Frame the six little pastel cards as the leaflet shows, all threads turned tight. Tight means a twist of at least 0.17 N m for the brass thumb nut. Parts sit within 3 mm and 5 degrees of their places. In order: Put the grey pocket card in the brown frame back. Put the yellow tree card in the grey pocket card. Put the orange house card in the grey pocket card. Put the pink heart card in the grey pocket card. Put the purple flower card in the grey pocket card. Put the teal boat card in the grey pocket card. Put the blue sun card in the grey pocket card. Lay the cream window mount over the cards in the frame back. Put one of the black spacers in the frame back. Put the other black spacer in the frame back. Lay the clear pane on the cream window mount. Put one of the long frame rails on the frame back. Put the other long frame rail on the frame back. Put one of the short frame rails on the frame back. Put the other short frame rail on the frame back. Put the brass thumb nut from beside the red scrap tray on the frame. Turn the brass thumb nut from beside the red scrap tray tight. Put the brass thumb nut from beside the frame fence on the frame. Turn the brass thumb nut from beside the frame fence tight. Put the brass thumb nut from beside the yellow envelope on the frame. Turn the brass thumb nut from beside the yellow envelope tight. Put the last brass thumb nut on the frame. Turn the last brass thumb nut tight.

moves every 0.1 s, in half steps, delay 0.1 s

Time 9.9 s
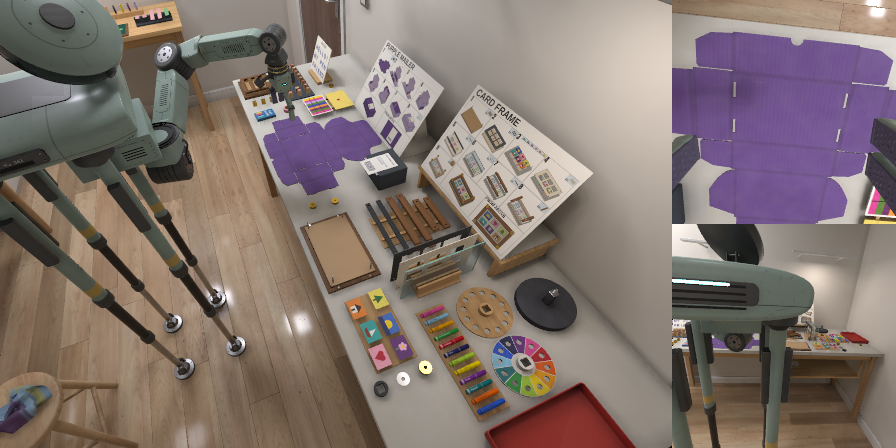C551 R451681528500600500454500589120e364640540

hold
B500499501
B499496502
B498491504
B497486507
B496482509
B495477512
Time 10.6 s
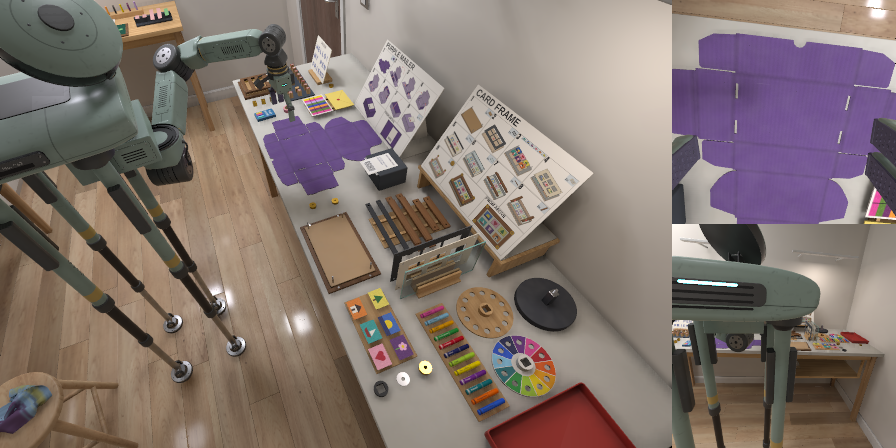C551 R451681526500600500453500588120e364640537

B495473513
B494470515
B493467517
B493464519
B492461520
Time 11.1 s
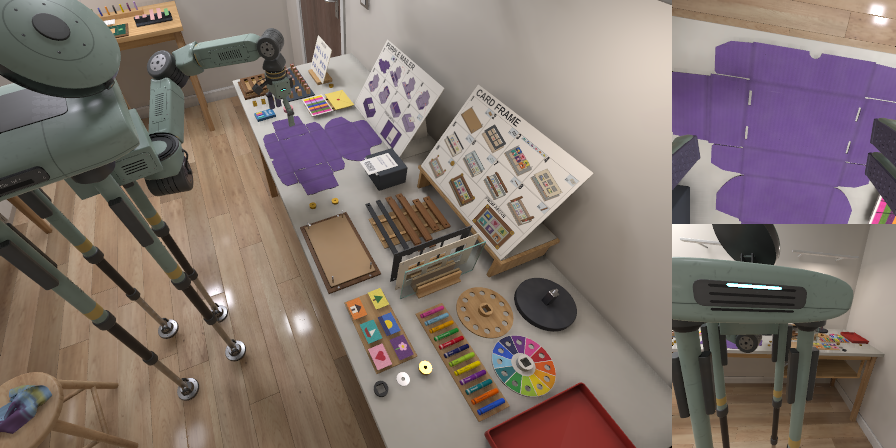C551 R450681519500600500448500586120e362640525

B492460520
B492457522
B492456523
B491455523
B491455523
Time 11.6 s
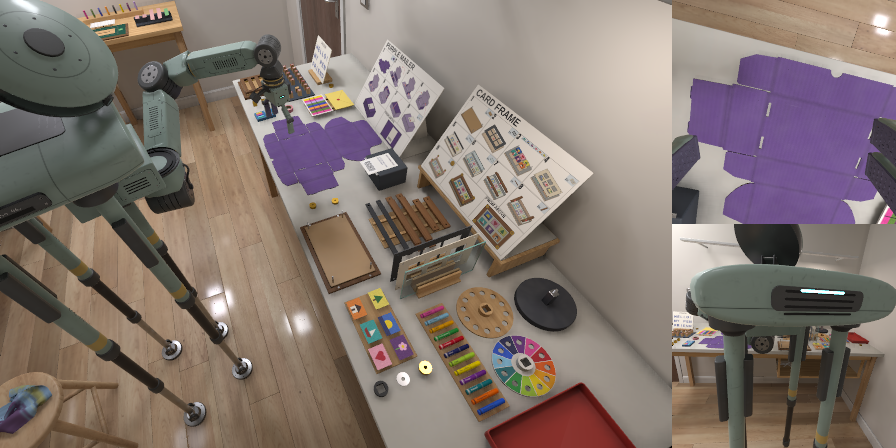C551 R450681507500600500442500581120e362640507

B491455522
B491456522
B492458522
B492458522
B492460520
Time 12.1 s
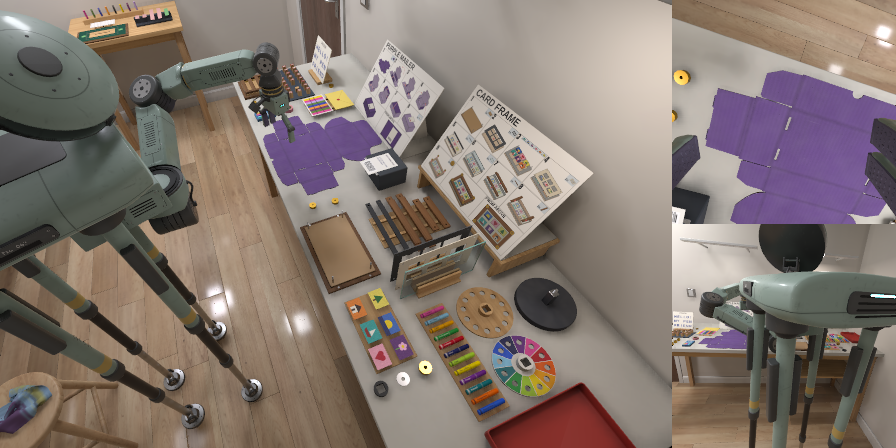C551 R450681495500600500435500576120e363640487

B492464518
B493467517
B494470516
B495473514
B496477511
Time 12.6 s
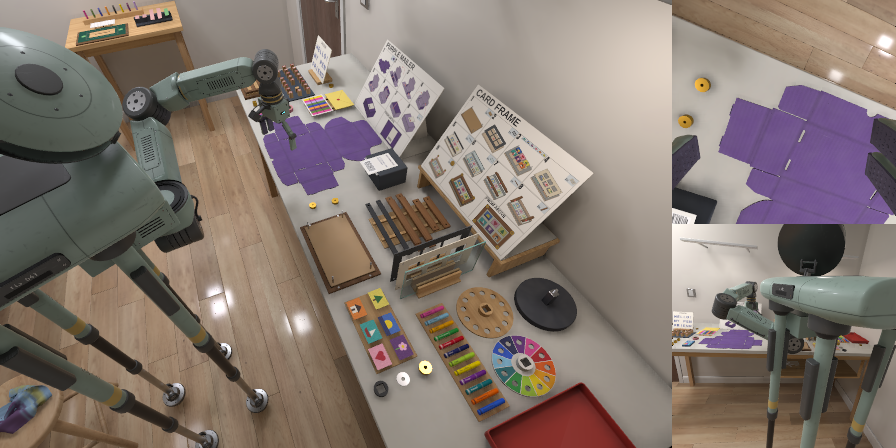C551 R451681485500600500430500572120e364640471

B496481509
B497485507
B498490506
B499495503
B499497501
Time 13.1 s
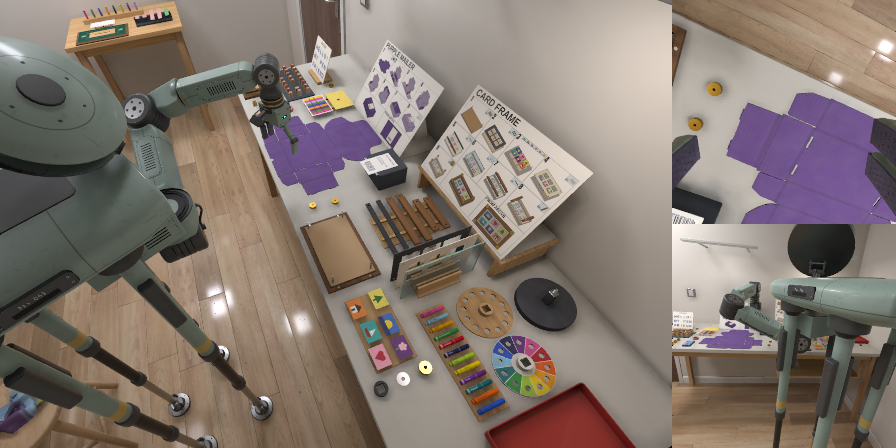C551 R453681480500600500428500569120e366640464

B497496502
B494491505
B492486508
B489481511
B486476514
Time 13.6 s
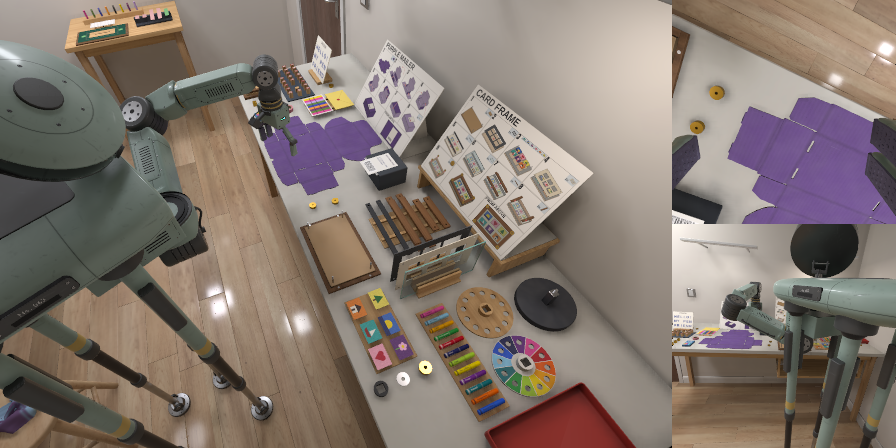C551 R452681478500600500427500568120e366640460

B484472516
B482468518
B480464520
B478462521
B477460523
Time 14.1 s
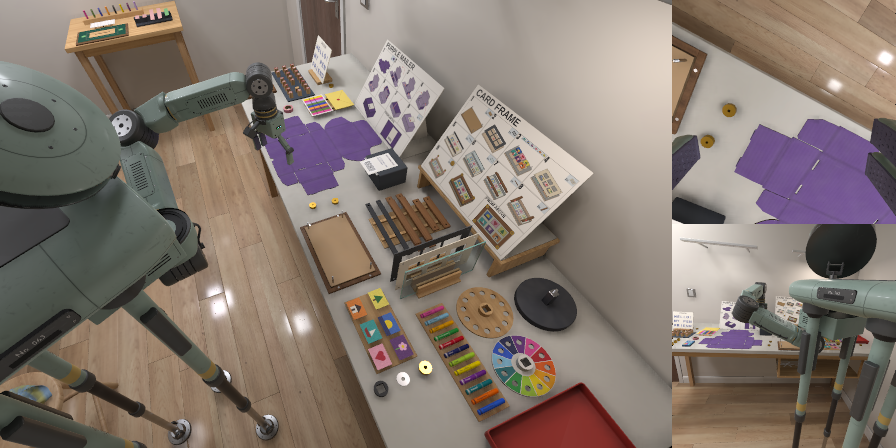C551 R449681466500600500423500564120e364640443

B475457524
B475456525
B475455525
B475455525
B475456525
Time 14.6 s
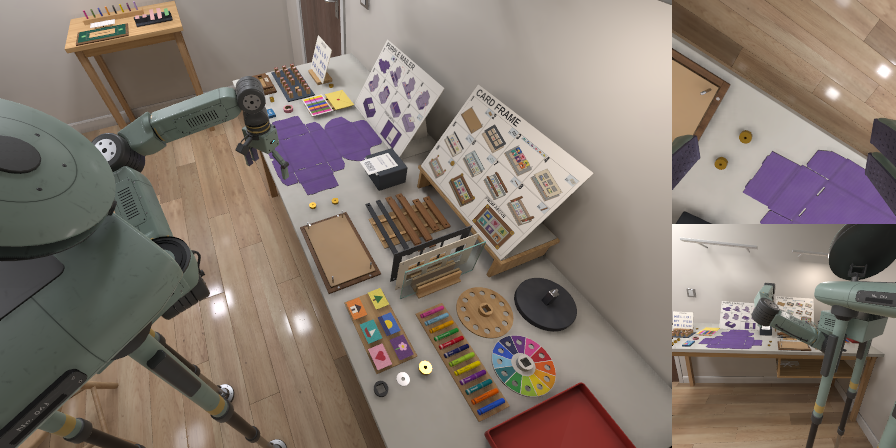C551 R446681449500600500417500556120e363640418

B475457524
B476459523
B478460522
B480464521
B481467519
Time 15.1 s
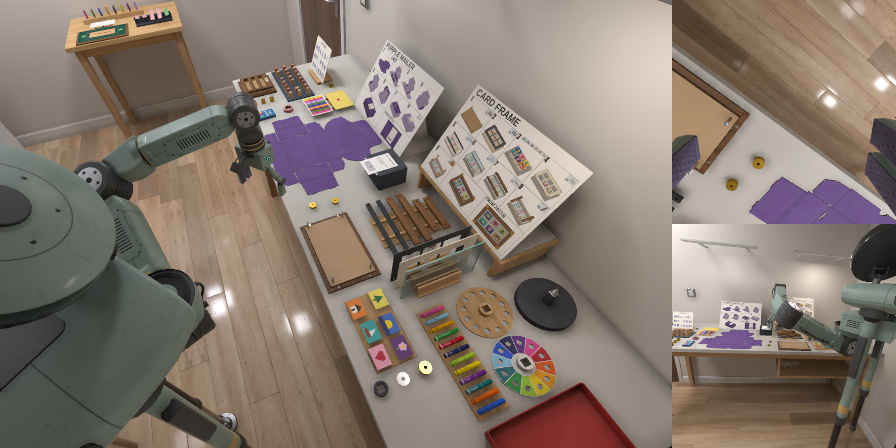C551 R445680431500600500413500549120e365640394

B483471517
B485475514
B488479512
B491484509
B494489506
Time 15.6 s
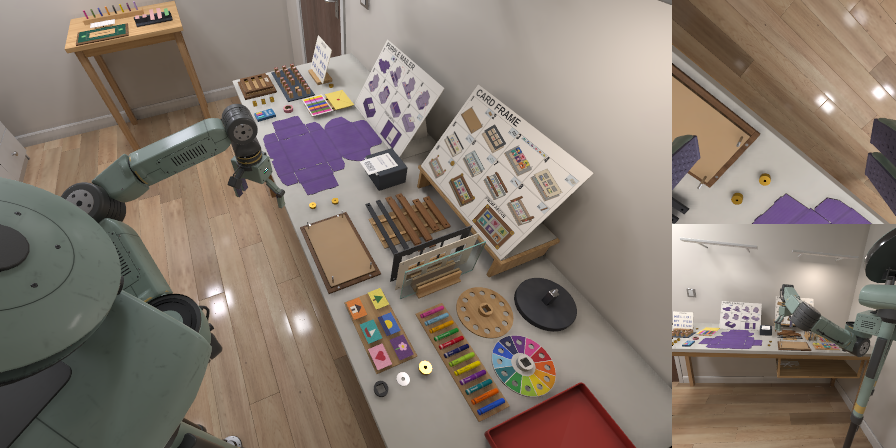C551 R445681420500600500410500544120e367640378

B497495503
hold
hold
hold
hold
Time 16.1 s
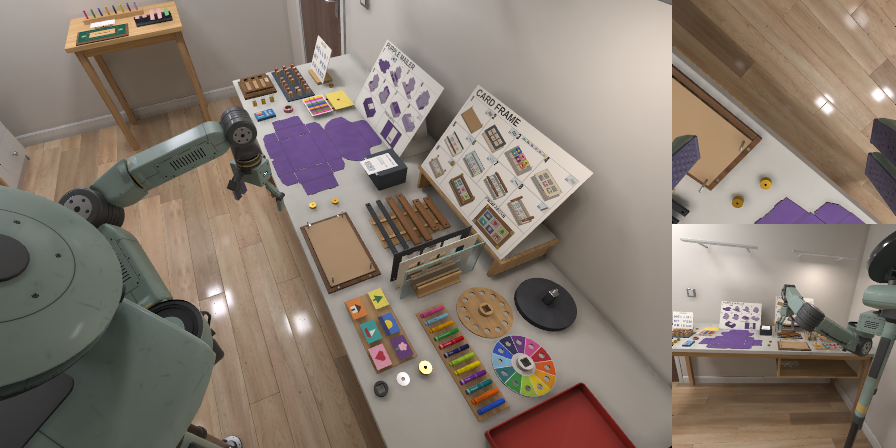C551 R445681418500600500410500543120e368640375

hold
R505502498499498497500
R516504494496496494500
R531506486494492488500e500498500
R548506479492486480500e501496498
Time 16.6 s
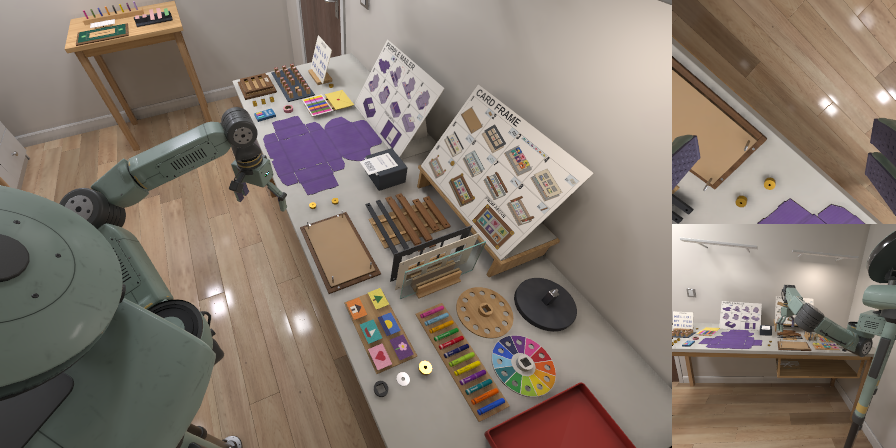C551 R447681417503600498409503541120e368641375

R566504469486478473500e501498498
R581502461478472467500e500502500
R593496454472466462500e499502502
R602486449464460459500e499502502
R612474447456454457500e501504503
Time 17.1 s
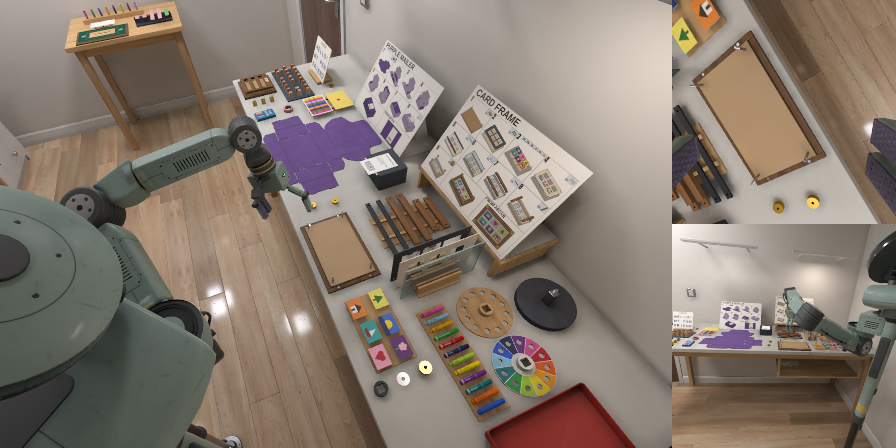C551 R467681407532594485407534514120e369640375

R616462447446446456500e501504503
R615446453436440458500e499504502
R608434465426436460500e499504502
R603426480416434462500e498508504
R595420501406430464500e498508504
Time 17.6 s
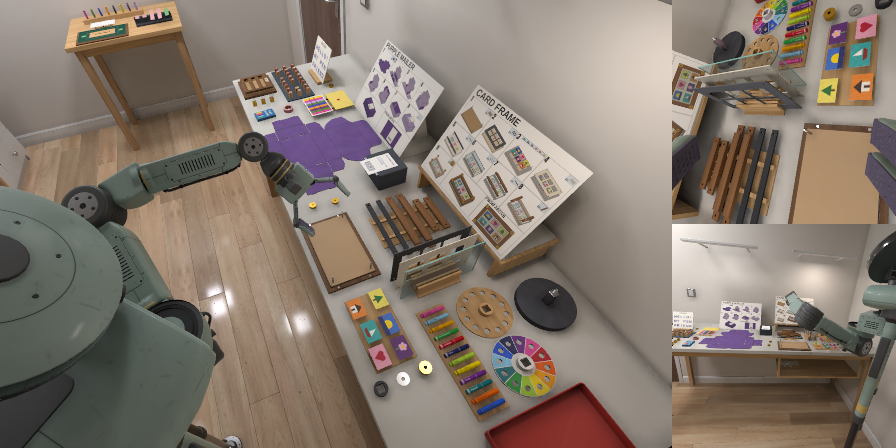C551 R497669396574560470435551444120e370640376

R580422523400430468500e498508504
R563430544394430471500e498508504
R548448563392432475500e498508504
R533468580391432477500e500508504
R516490587394436480500
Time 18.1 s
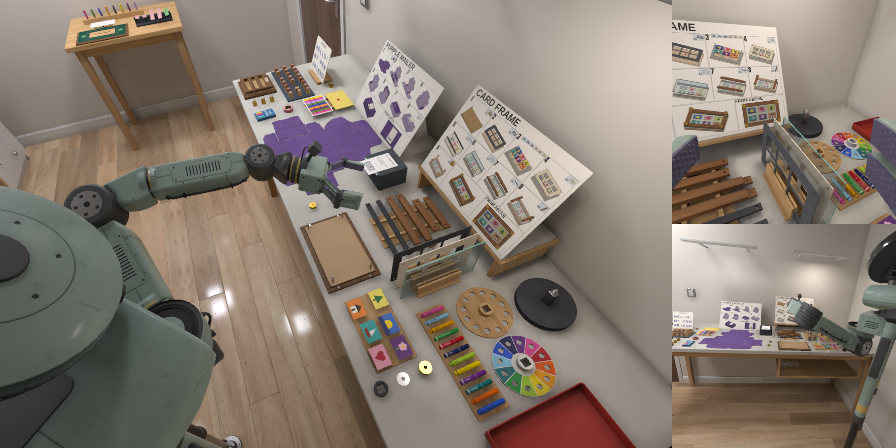C551 R515652406598517492495480402120e370640377

R502510589396438481500
R489532588401438484500
R481546577411444486500
R475556566421448489500
R469560556429452491500
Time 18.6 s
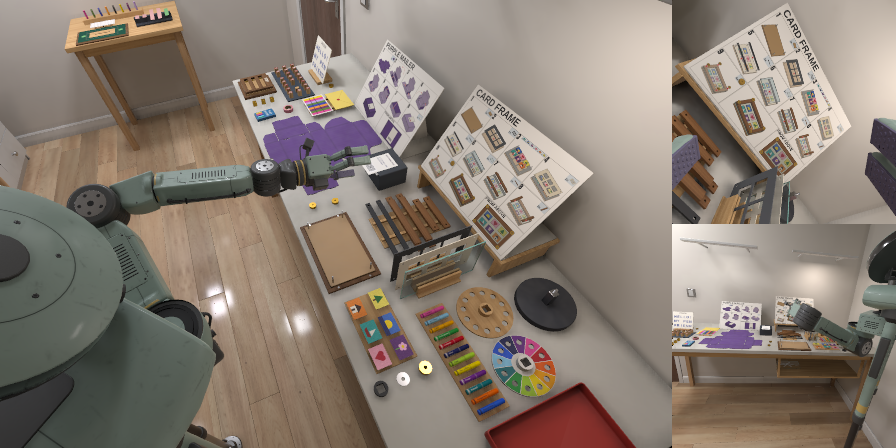C551 R513658428593514533527412462120e371641377

R469560543439458493500
R471554528453466497500
R477546520461472497500
R482532514474480499500
R488520507485488499500
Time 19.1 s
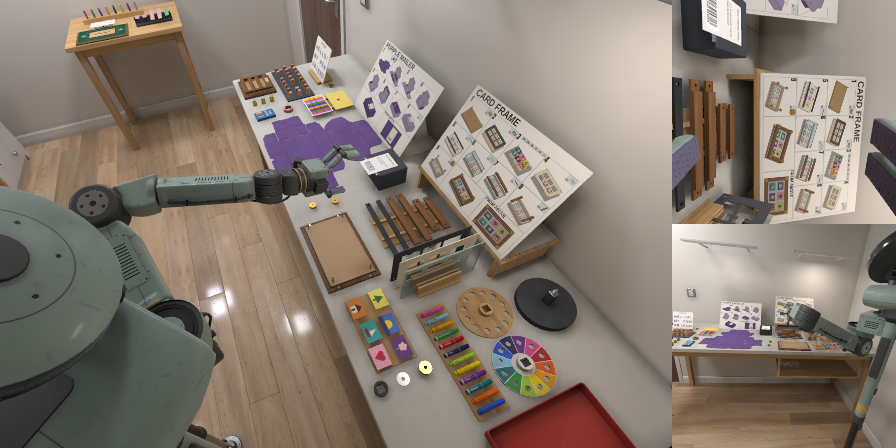C551 R506672437580530552525405516120e371642378

hold
hold
hold
R507500495495494502500
R511500485489490504496e517486506
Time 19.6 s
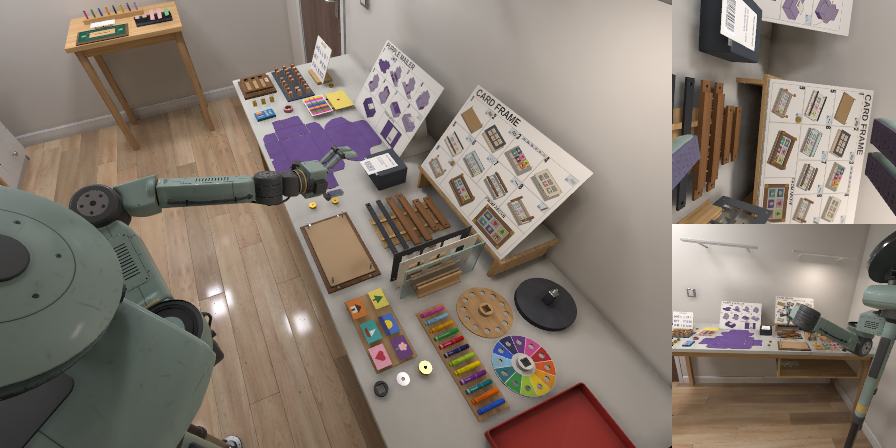C551 R505674437578532553525405521120e371642378

R518498476484484506500e526484510
R521500470479480508500e534486516
R526500464474478508500e545488522
R526500464473476509495e550492526
R524500463473476509500e557496529
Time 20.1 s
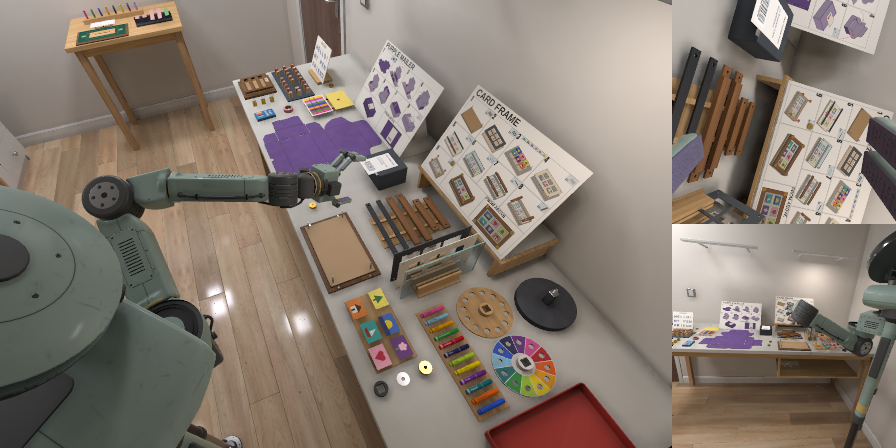C551 R510674430567547558525413542115e379639382

R525500461473476509489e561498529
R527500462473476509500e568500530
R526500464473476509483e570504529
R525500466474476508500e570508529
R523500467477478507480e569514527
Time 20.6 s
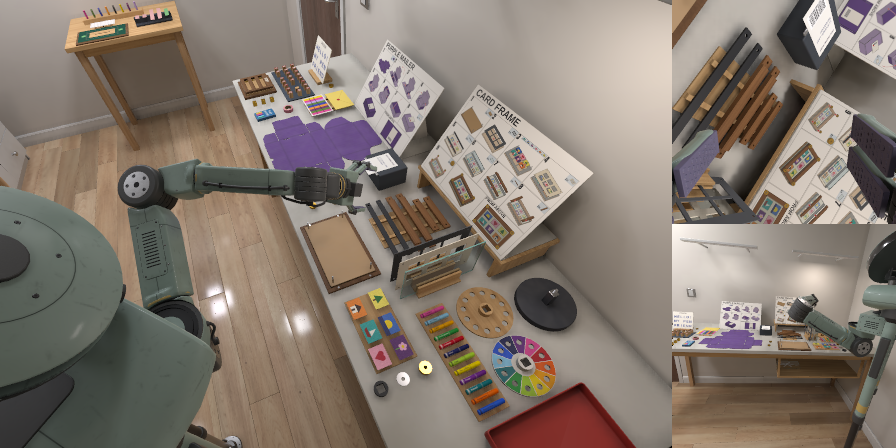C551 R517673420549566557519428567095e395639389

R520500467479480508500e564516524
R518500471481482507480e561520520
R517500477484484506500e558524519
R517500479484486506481e554526517
R514500480486488507500e547512509
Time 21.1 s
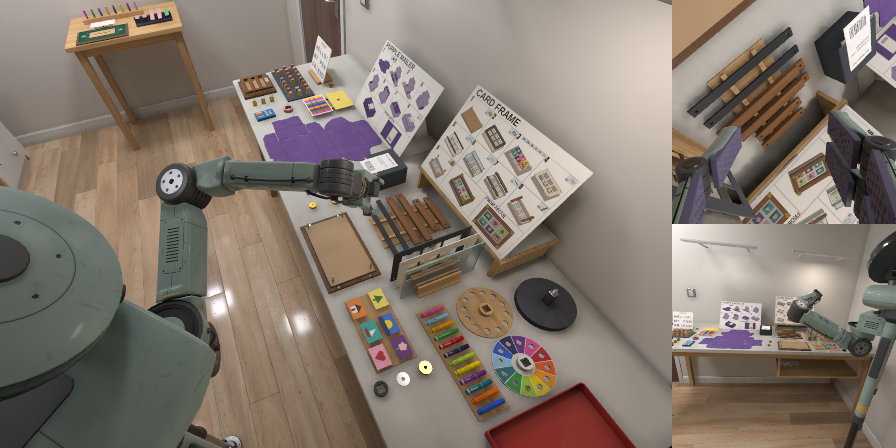C551 R522673412536578551510443581066e411644395

R515500478487486505480e541498502
R516500476485484504500e539488497
R517500475482484505480
R517500473481484507500
R522500468479482508484
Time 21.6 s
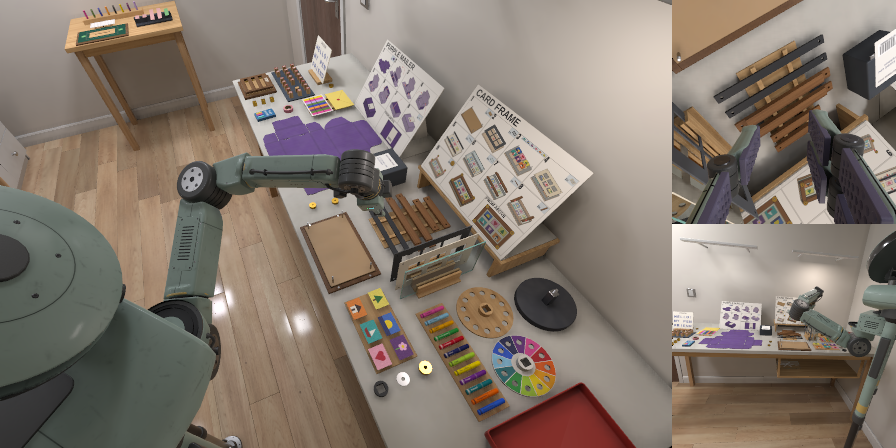C551 R526673406525587543501456590034e423644396

R524500465476478508500
R524500463474476508491
R525498461474476508500
R525498461474478508500
R527498462474478508500
